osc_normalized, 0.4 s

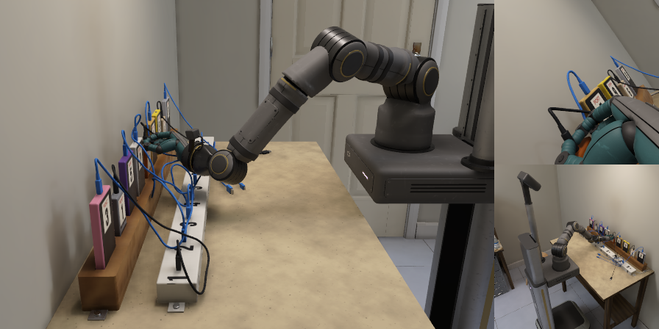R 671 83 950, 100 0 -7, 1 -98 18, 0, tips 20 32 91, 16 46 92, 6 38 53. Base. Camera 473 1068 1243, -3 -94 -33, -100 3 1

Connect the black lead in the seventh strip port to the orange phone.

[-0.001, 0.003, 0.042, 0.043, 0.003, -0.003, 1.00, -0.007, -0.080, 0.063, -0.018, 0.084, 0.065, 0.000, -0.006, 0.025, 0.000, 0.000, 0.000]
